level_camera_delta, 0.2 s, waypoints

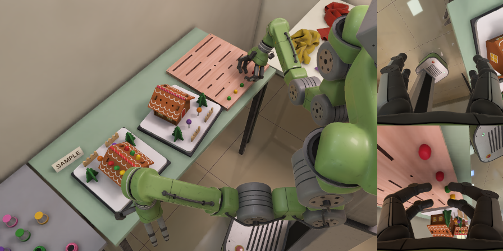R 258 1069 998, -42 88 -22, 47 0 -88, 28, tips 18 -22 131, 18 22 131, -18 22 131, -18 -21 131. L -112 964 316, 0 100 0, -43 0 90, 126, tips 18 74 147, 18 -74 147, -18 -74 147, -18 74 147. Base. Camera 1100, 0 83 56, 100 0 0

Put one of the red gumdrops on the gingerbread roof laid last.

R500517499500500500487t500507500i500494500m500495500r500505500 L500500500 B500500500
